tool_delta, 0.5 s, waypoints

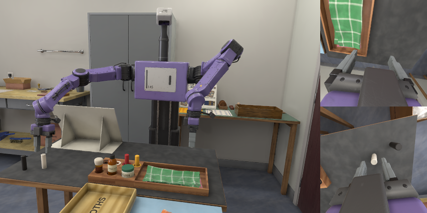R -547 437 1008, -2 99 -14, -99 0 16, 46. L 168 381 1036, 0 100 1, 16 0 99, 94. Base. Camera 533, 1 20 98, 100 -3 0

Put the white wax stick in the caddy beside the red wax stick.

R496501534499500500500 L500500500 B500500500
